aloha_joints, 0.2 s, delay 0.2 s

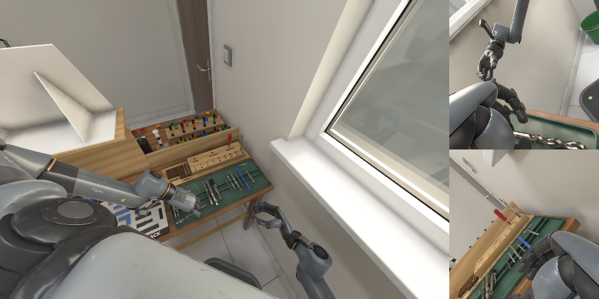R joints -22 29 -31 99 -59 30 155, 363 -19 57, -9 98 -17, 99 6 -16, 30, tips 17 23 123, 26 70 125, 6 70 124, -15 70 121. L joints 35 99 -100 125 -16 15 38, 289 234 31, 11 -7 -99, -9 99 -8, 9, tips 17 -28 108, 26 -64 109, 6 -44 75, -13 -40 66. Torso joints 697. Base. Head 20 48. Camera 124 27 666, 63 23 -74, 34 -94 0
[0.614, 1.722, -1.751, 2.189, -0.272, 0.255, 0.658, 0.10, 0.017, -0.028, 0.108, 0.026, -0.064, 0.109, 0.006, -0.044, 0.075, -0.013, -0.040, 0.066, -0.384, 0.513, -0.545, 1.728, -1.032, 0.516, 2.702, 0.32, 0.017, 0.023, 0.123, 0.026, 0.070, 0.125, 0.006, 0.070, 0.124, -0.015, 0.070, 0.121, 0.697, 0.000, 0.000, 0.000, 0.352, 0.838]

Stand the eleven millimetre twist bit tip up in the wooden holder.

[0.552, 1.654, -1.718, 2.127, -0.223, 0.248, 0.583, 0.10, 0.018, -0.028, 0.108, 0.026, -0.065, 0.109, 0.006, -0.043, 0.075, -0.013, -0.040, 0.066, -0.384, 0.513, -0.545, 1.729, -1.032, 0.517, 2.701, 0.32, 0.017, 0.023, 0.124, 0.026, 0.070, 0.125, 0.006, 0.070, 0.125, -0.015, 0.070, 0.121, 0.697, 0.000, 0.000, 0.000, 0.352, 0.838]
